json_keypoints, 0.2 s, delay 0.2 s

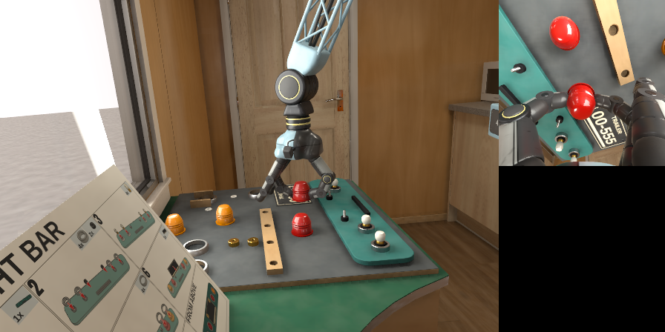R 633 -1 64, 1 0 -100, 97 -24 1, 38, tips 0 -33 157, 30 103 173, 0 28 160, -30 101 174. Base. Camera 550 847 381, 24 -94 -26, -97 -22 -9
{"arm": {"points": [632.0, -1.7, 184.0, 605.4, 5.6, 63.7, 661.3, -8.2, 64.3], "thumb": [0.0, -32.9, 157.4], "index": [30.3, 103.2, 173.3], "middle": [0.0, 28.0, 160.2], "ring": [-30.3, 100.6, 173.8]}, "base": [0.0, 0.0, 0.000]}

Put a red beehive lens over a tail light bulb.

{"arm": {"points": [568.5, 50.8, 209.4, 547.2, 49.5, 89.3, 590.2, 52.9, 89.4], "thumb": [0.0, -25.3, 154.6], "index": [30.3, 108.5, 169.4], "middle": [0.0, 15.7, 155.8], "ring": [-30.3, 95.6, 175.8]}, "base": [0.1, 0.0, 0.000]}
